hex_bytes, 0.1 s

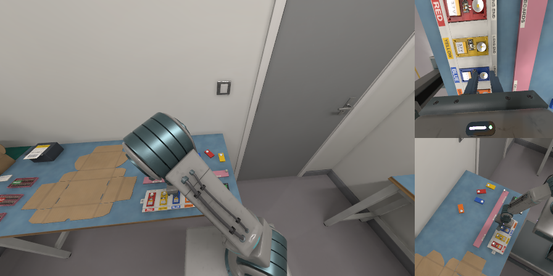R -164 704 342, -1 100 0, -11 0 99, 26. Base. Camera 734, 0 68 73, 100 0 0

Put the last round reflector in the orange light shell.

7F88007B6800800800B56800800800
